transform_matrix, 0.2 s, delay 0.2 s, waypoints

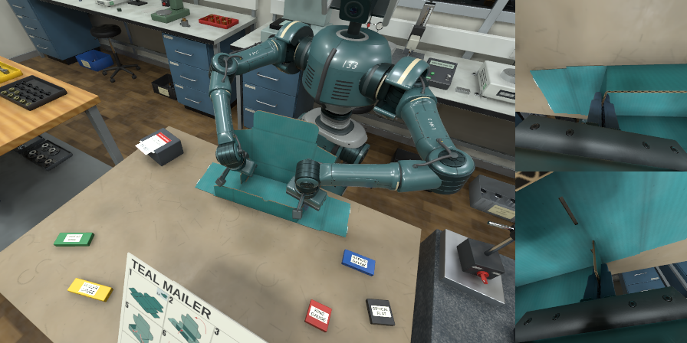R 425 -81 40, -49 -16 -86, 30 -95 0, 2. L 406 176 59, -26 -3 -97, 14 -99 -1, 2. Base. Camera 857 372 719, -50 -46 -74, -70 72 3
right matrix: 0.816 0.301 -0.494 0.425 0.257 -0.954 -0.156 -0.081 -0.518 0.000 -0.856 0.040; gripper: 0.002
left matrix: 0.957 0.138 -0.256 0.406 0.135 -0.990 -0.031 0.176 -0.258 -0.005 -0.966 0.059; gripper: 0.002
base: 0.000 0.000 0.000

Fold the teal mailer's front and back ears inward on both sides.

right matrix: 0.824 0.297 -0.482 0.425 0.258 -0.955 -0.148 -0.082 -0.504 -0.003 -0.864 0.034; gripper: 0.000
left matrix: 0.813 0.419 -0.405 0.414 0.381 -0.908 -0.175 0.162 -0.441 -0.012 -0.897 0.059; gripper: 0.025
